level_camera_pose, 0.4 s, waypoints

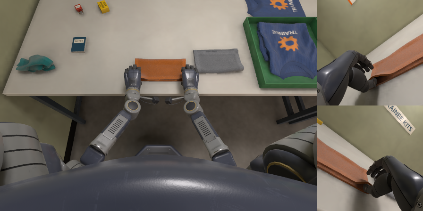R 128 686 433, 0 76 65, 0 -65 76, 26, tips 15 26 124, 21 67 125, 4 68 125, -13 68 122, -28 70 109. L -103 686 433, -2 77 64, 2 64 -77, 26, tips 15 -26 124, 21 -68 125, 4 -68 125, -13 -68 122, -28 -70 109. Base. Head 0 69. Camera 719, 0 93 36, 100 0 0
R532672358500576565500435576026t500500500i500500500m500500500r500500500l500500500 L474671358498577564502564423026t500500500i500500500m500500500r500500500l500500500 B500500500 E500500

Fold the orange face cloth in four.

R533669352500576565499435576034t500497500i500503500m500503500r500504500l500503500 L474669352498577564503564423034t500504500i500496500m500496500r500497500l500497500
